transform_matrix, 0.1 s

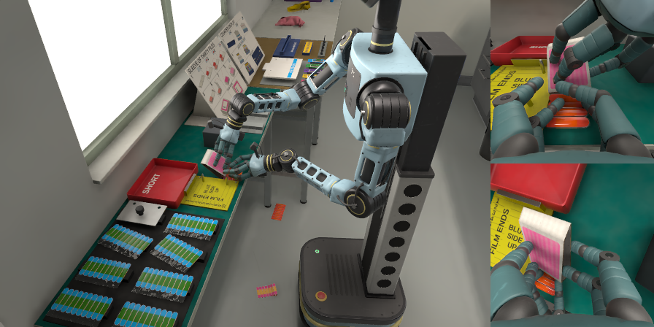R 553 -48 847, 41 22 -89, 20 -97 -15, 50, tips 19 -63 130, 19 3 129, -19 -9 121, -19 -63 131. L 501 -4 831, 94 -17 -30, -18 -98 -1, 19, tips 19 -14 117, 19 -49 131, -19 -20 131, -19 22 132. Base. Camera 335 1083 1675, 9 -79 -60, -100 -8 -3
right matrix: 0.891 0.201 0.407 0.553 0.118 -0.968 0.219 -0.048 0.438 -0.147 -0.887 0.847; gripper: 0.050; thumb: 0.019 -0.063 0.130; index: 0.019 0.003 0.129; middle: -0.019 -0.009 0.121; ring: -0.019 -0.063 0.131
left matrix: 0.290 -0.178 0.940 0.501 -0.059 -0.984 -0.168 -0.004 0.955 -0.007 -0.296 0.831; gripper: 0.019; thumb: 0.019 -0.014 0.117; index: 0.019 -0.049 0.131; middle: -0.019 -0.020 0.131; ring: -0.019 0.022 0.132
base: 0.000 0.000 0.000

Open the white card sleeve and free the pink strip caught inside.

right matrix: 0.893 0.199 0.404 0.554 0.118 -0.969 0.217 -0.047 0.435 -0.146 -0.889 0.846; gripper: 0.047; thumb: 0.019 -0.061 0.130; index: 0.019 0.002 0.129; middle: -0.019 -0.010 0.120
left matrix: 0.305 -0.177 0.936 0.501 -0.053 -0.984 -0.169 -0.002 0.951 0.002 -0.310 0.826; index: 0.019 -0.048 0.131; middle: -0.019 -0.015 0.130; ring: -0.019 0.010 0.128
